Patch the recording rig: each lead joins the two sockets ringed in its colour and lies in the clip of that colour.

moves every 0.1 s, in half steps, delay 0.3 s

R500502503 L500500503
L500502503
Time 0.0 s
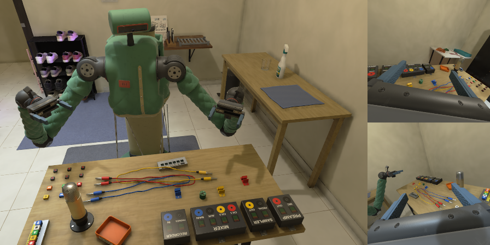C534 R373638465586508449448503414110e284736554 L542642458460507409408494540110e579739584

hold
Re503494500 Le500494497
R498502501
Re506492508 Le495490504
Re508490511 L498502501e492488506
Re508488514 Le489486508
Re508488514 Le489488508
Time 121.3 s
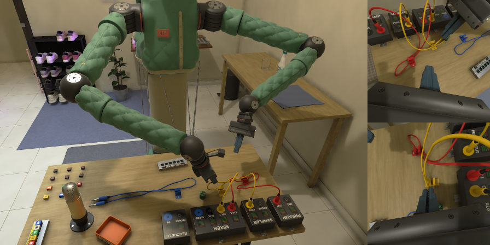C534 R533688420545588511524500403003e397605466 L558678451472577442410500544000e665596560

R503510470499512498500
R501516484
R499522498500502500500
R497518512500498500500
R496512521
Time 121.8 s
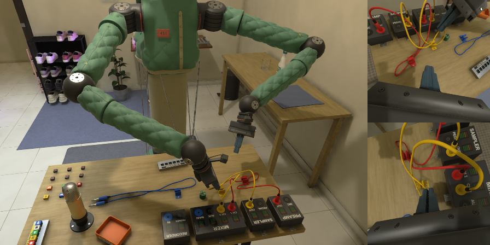C534 R534690412547588507516500401003e401606465 L558678451472577442410500544000e665596560

R495506526500496500500e503498500
R495502526500496500500e504498499
R495498516500496500500
hold
hold
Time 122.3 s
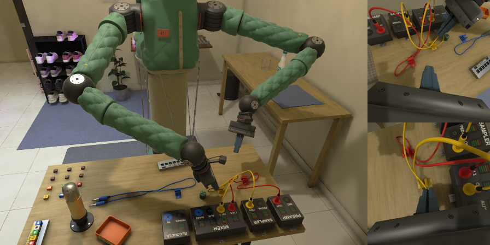C534 R534692416546588508518500402003e399606466 L558677451472577442410500544000e665595560

hold
R495490514500498500500
R492476526500496500500
R491464522
R497460512
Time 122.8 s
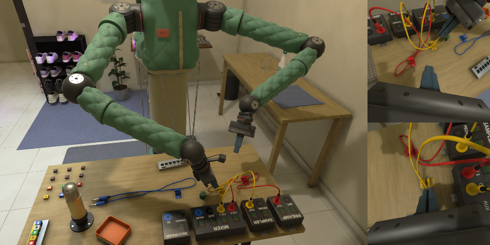C534 R533691419546588510520500402003e398606466 L558678451472577442410500544000e665595560

R500456500500502500500
R500458487500504500500
R503472470500506500500
R506488458500508500500
R508500451500510500500
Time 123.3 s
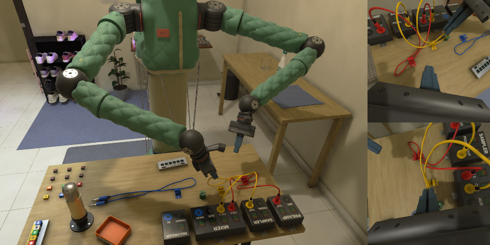C534 R533681420546588509519500402003e395600465 L558677451472577442410500544000e665595560

R508510454499510498500
R503524468
R499534486
R498538497
R497538502498500501500
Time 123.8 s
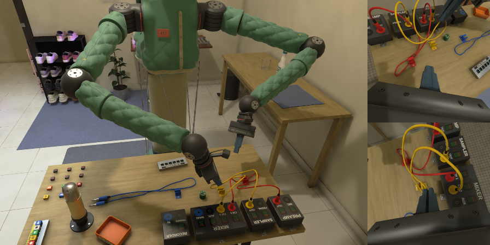C534 R535682408547588506512500401003e401601464 L558678451472577442410500544000e665595560

R497532510
R497528520500498500500
R493516528500494500500
R492504533500492500500
R492498533500494500500
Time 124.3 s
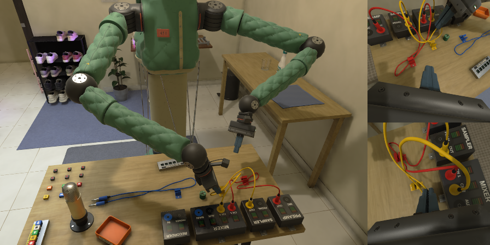C534 R535691409547588506513500401003e402606465 L558677451472577442410500544000e665595560

R494498532500494500500
R496498521
hold
hold
hold
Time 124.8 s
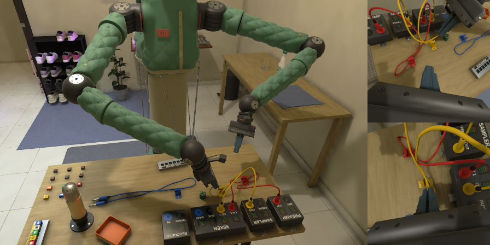C534 R533691417546588509519500402003e399606466 L558677451472577442410500544000e665595560

hold
hold
R496508505500494500500
R496514508500488500500e520510500
R497516510500486500500
R498514511500486500500
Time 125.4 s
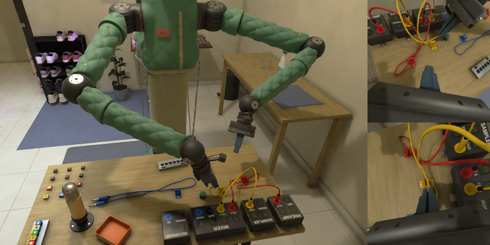C534 R533691417546588509519500402003e399607466 L558678451472577442410500544000e665595560

R497516512500486500500
R497512510499488498500
R498508507500492500500
R498502504
hold
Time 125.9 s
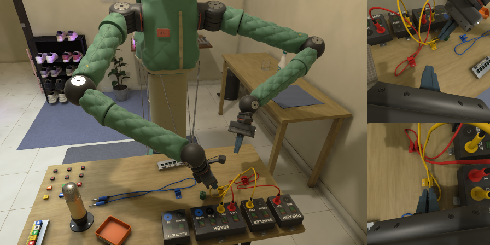C534 R533696419544588515532500405003e401609466 L558678451472577442410500544000e665595560

hold
R496498515499490498500
R493496528499480498500
R491494532500478500500
R494494525500484500500
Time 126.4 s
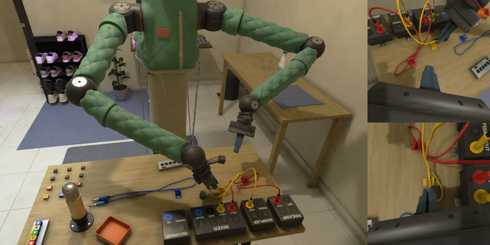C534 R533696420544588517535500406003e401610466 L558678451472577442410500544000e665595560

R497500502500502500500
R501504482500520500500
R504508475500528500500
R505510476500524500500
R502514486500514500500
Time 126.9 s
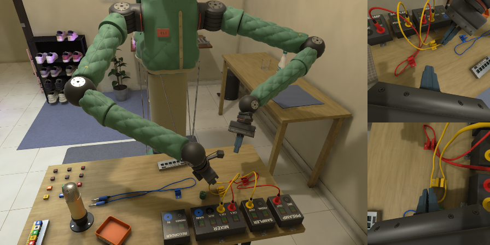C534 R532695424542588520543500410003e400610467 L558677451472577442410500544000e665595560

R499518496
R500522500
R500520503
R498520504
R497518502499498498500
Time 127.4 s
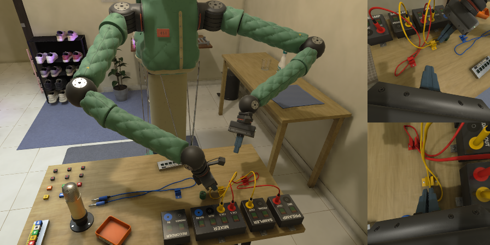C534 R533700419545588514529500404003e401612467 L558678451472577442410500544000e665595560

hold
hold
R498500501
hold
hold
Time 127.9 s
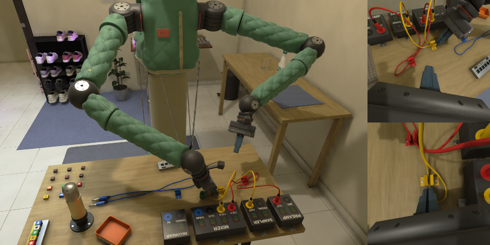C534 R533703419545588514530500405003e402614468 L558678451472577442410500544000e665595560

hold
R496500508
R496500511500500500510
R496500508500500500507
R498498504
hold
R500500503500500500509
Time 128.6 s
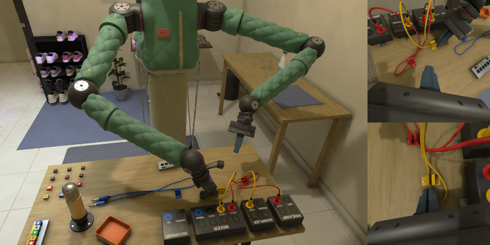C534 R533703421545588514530500405011e401614468 L558677451472577442410500544000e665595560

hold
hold
hold
R497496502
R494478502
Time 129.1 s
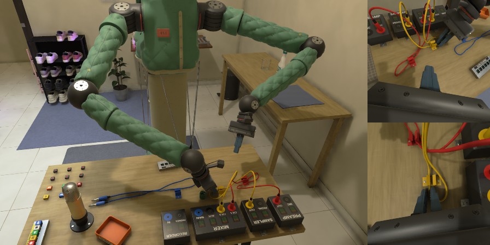C534 R533703421545588514530500405019e401614468 L558678451472577442410500544000e665595560

R491458504
R487446522e486468491
R484444539
R480440547
R475442546500502500500
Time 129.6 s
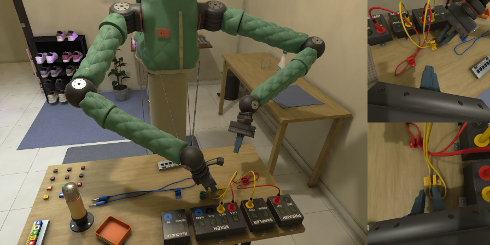C534 R532697422545588514530500405019e397609467 L558678451472577442410500544000e665595560

R466432531502514499500
R458424514502528499500 L493500500500502500510
R453420500502534496500 L462498493503516498507e484482455
R448418494501536494500 L429496486505530496508e471472424
R440428490501536494500 L414494482506536495500
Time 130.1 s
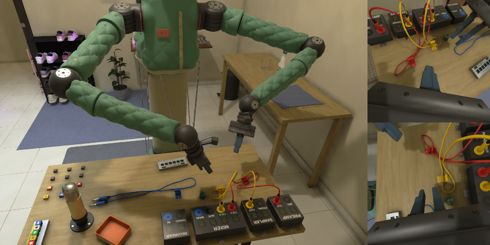C534 R525679431546588511523500403019e383597467 L558677451472577442410500544000e665596560

R436440488500536497504 L415494484506536495505
R428454487500536497500 L418492484506536495500
R420464487499536496506e433476530 L419494486506538495503e447464410
R412478489499536496500e431482534 L418494487505538494500e439464408
R405486486499536496503e430490540 L418494484504536492500e438472414
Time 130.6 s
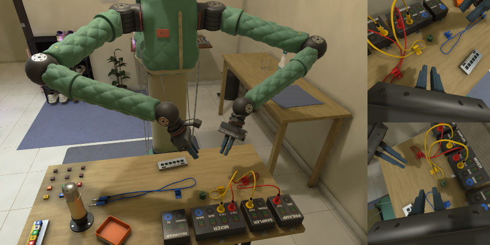C534 R510660429550586494489500401019e363586473 L539676446460580456426500568010e656589540

R401494484499536496500e432498543 L422504486505536494500e436486421
R401496484498536497500e436500545 L430516487504536495500e437498430
R401496484499536498500e439498546 L440538490502536493500
R402496486499536498505e445502546 L454556495502534493503
R402496486498538497500e446502548 L466566495502524496500
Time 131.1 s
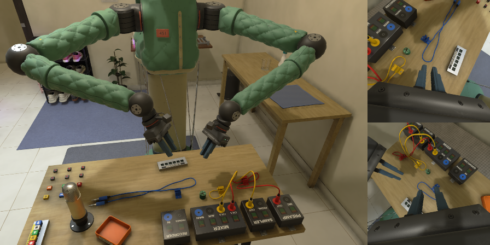C534 R484655424549584476455500411028e341583486 L518676441452584476454500589013e640583519

R402494486498538497503e450502547 L475566496
R401494484496538498500e453502548 L482566499
R403494488496536498500e456496545 L487560500
R399496486496536498500e461496544 L493540500
R399496486497536500505e464496542
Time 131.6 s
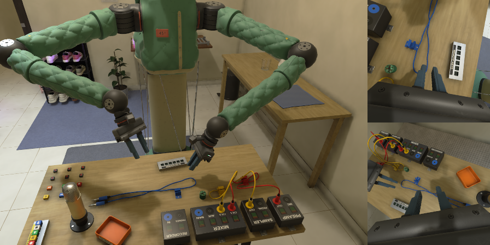C534 R457653419539582459427500432036e324583502 L507691439452587487474499597016e629591510

R400494487497536500500
R403496488497536500503
R399494486496538498500 L501500502
R406496488496534498500e480492530
R441498494497522500500e491496514
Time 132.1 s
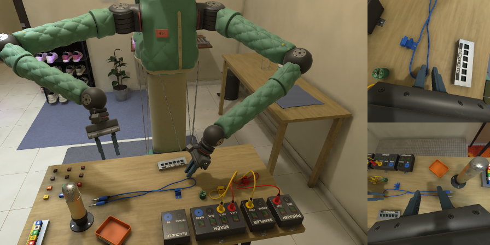C534 R429652415524580445408500461044e312582516 L505698439452587487474500596016e627595509

R482498499e504498495
Re509502486
hold
hold
hold
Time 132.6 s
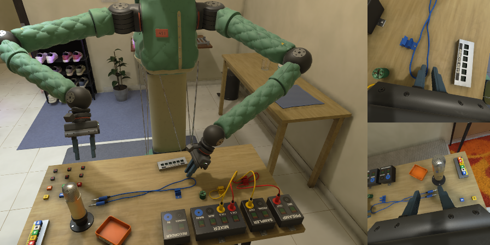C534 R413651413513579440402501480044e308581522 L505698439452587487474500596016e627595509

hold
R502500503 L502500503
R505500504
hold
L502500503
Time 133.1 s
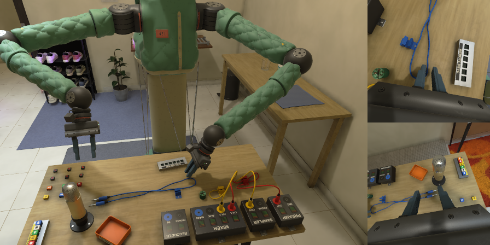C534 R413651413513579440402500480044e308581522 L505698439452587487474500596016e627595509

hold
hold
L500512503
L500522503
L501524502
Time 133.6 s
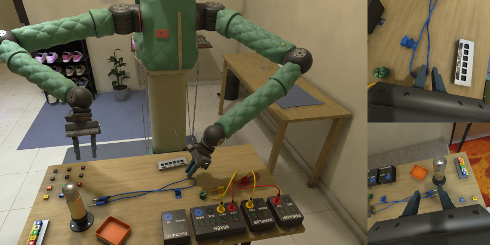C534 R413651413513579440402500480044e309581522 L506698439452587487473500596016e627595509

L503520500
L501518502
L500516503
hold
hold
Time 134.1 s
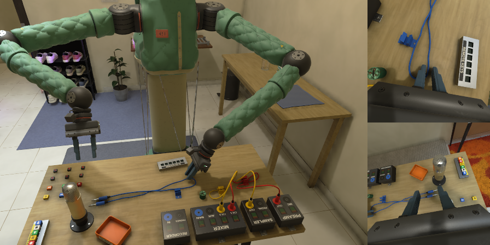C534 R413651413513579440402500480044e309581522 L506703439452587487473500596016e626598509

L501506504500502500484
hold
L500506503500500500500
L500506503
hold
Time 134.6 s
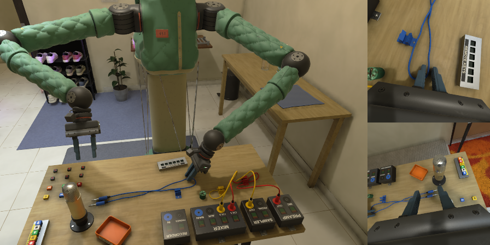C534 R413651413513579440402500480044e309581522 L506704439452587487474500597011e626599509

hold
L500494503
L501482504
L504466502e503476498
L508456504
L509452506
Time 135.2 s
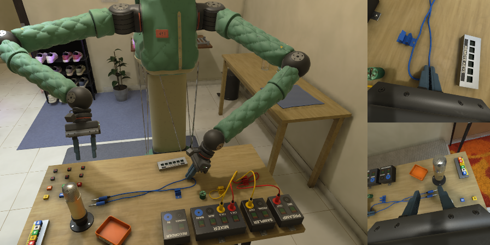C534 R413651413513579440402500480044e309581522 L506702439452587487474500597003e626598509

L508454507
L506444505500500503500
L508434504
L511422504
L512414506e519454508
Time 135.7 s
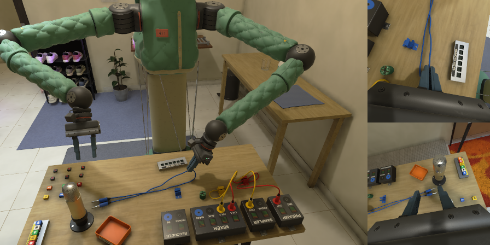C534 R413651413513579440402500480044e309580522 L507689439451586487474500597003e631590511

L513412508500500503500e517456510
L514412509e521460514
L515410506500500503500e517460512
L515412506
L512410506500502503500
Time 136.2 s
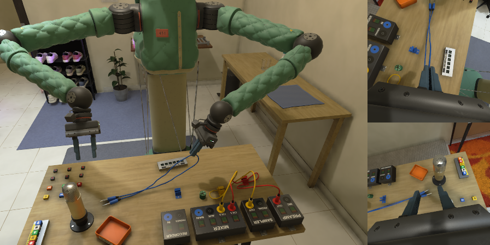C534 R413651413513579440402501480044e309580522 L511665440450585486474500596003e638578515

L509410506500500503500
L500412503500496503500e502462503
L492416499498492501500e492456493
Re507506490 L482424493498490501500
L476430491500486500500
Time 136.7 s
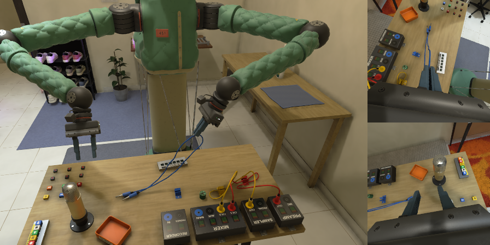C534 R413651413513579440402500480044e309580522 L512638441448584485472500596003e643567520

L470432490501484502500
L466434488498486501500e471462474
L459440486498482501500e460458467
L450438480498478501500e451454462
L442444479500474500500
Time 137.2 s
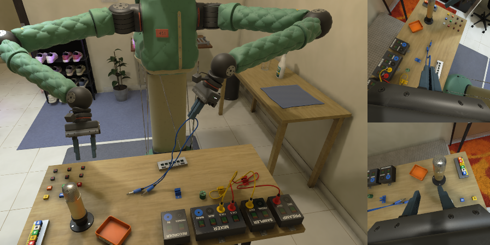C534 R413651413513579440402500480044e309581522 L505621438450584479461500592003e639556517

L438450477500472500500
L435452476500472500500
L438452477500470500500
L447448480498470501500e430452463
L455442484497472500500
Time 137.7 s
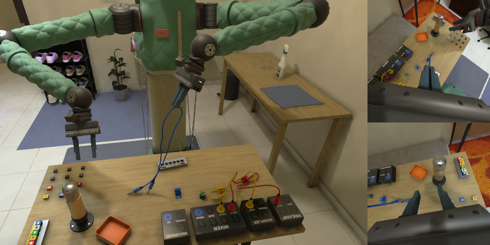C534 R413651413513579440402501480044e309581522 L487605430457584467438500578003e625542507

L462434486499472498500
L470434490500470500500
L477434490500472500500
L484432489500472500500e450452490
L500428490500468500500e459448498
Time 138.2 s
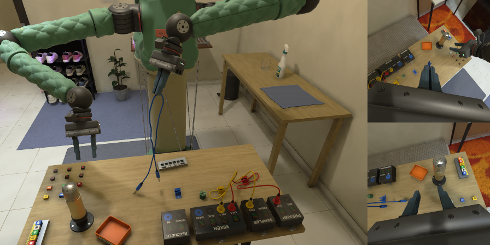C534 R413651413513579440402500480044e309581522 L477590426467584457420500560003e610528501

L515428494500468500500e471454504
L534432495500468500500e484458512
L550436493500466500500
L560444493500468500500
R511500502 L565448494500468500500
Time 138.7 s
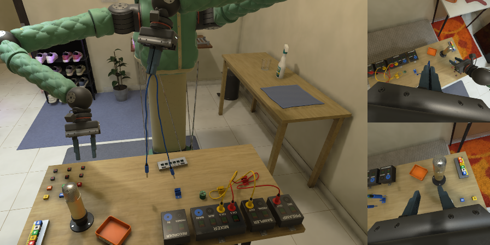C534 R413651413513579440402501480044e309581522 L479569422483584449405500532002e603513504

R548500501497490500500 L566464491500466500500
R590500500494480499500 L564480485502464499500e493480508
R612500499492476499500 L564502479502462499500
R614498499492476499500e550520437 L560522480499466498500
R616498501492476496500e553518438 L558534484499472498500
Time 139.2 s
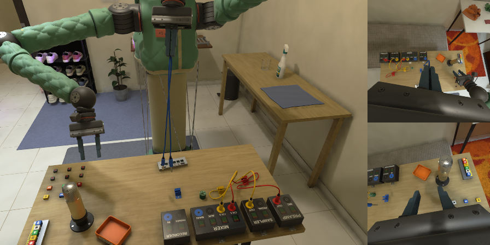C534 R426651413519577439404500470044e312582517 L496558419500585447400500500002e607505510

R612498503492478496500e554514439 L556530488500478500500
R611498504493478498500e557516440 L550528483500482500500
R612496503492476496500e560512440 L542528473500482500500
R614498502494474495500 L529538466500482500500
R611500502494476495500 L514544462500486500500
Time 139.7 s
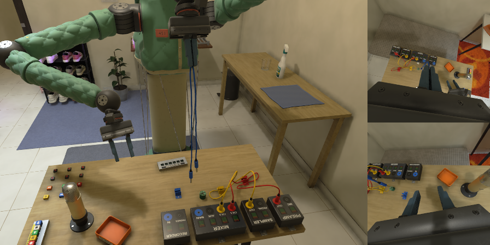C534 R454651412533573440412500452044e326587501 L509566413512585448402500478002e609506511

R610512503494476495500e569522446 L506546465499492498500
R605524504494476495500e567520450 L506542471
R594544502494476495500e568532457 L509526468
R584564502494476495500e565540464 L509514466
R565568496496484495500e560540470 L508506467
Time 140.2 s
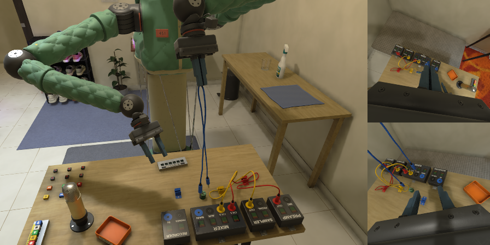C534 R487654412551567446427500432044e342592488 L514578402518585450405501468002e605512506

R545560486498494497500e552534476 L504502475
R534556482 L504500479
R530554480 L506500481
R532556479 L507500480
R529550478 L506502481
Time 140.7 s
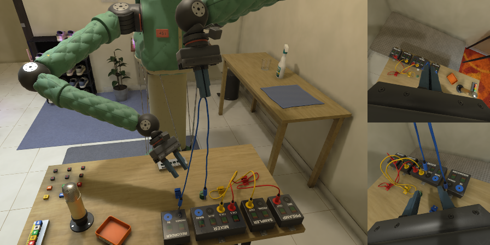C534 R500670409558564449434500425044e355602481 L515579394518585450405501468002e603515503

R518532487 L504500489
L502500499
hold
hold
hold
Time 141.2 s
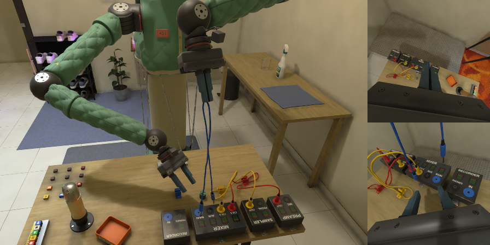C534 R506680404558564449434500425044e362610480 L516580389518585450405501468002e601516501

hold
L504502502
R503504500 L506502501
Re513486488 L504500502
hold
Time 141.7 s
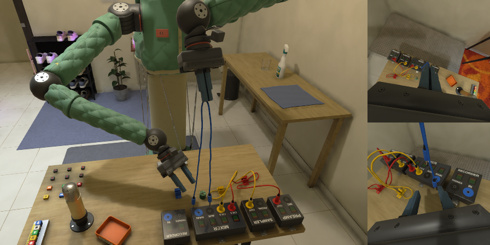C534 R506680404558564449434500425044e362610480 L516580390518585450405501468002e601516501

hold
hold
hold
hold
R502500503
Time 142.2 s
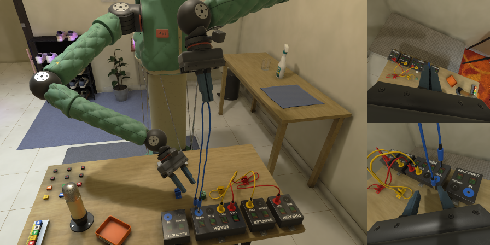C534 R506680404558564449434500425044e363608479 L516580390518585450405501468002e601516501

hold
hold
hold
hold
hold
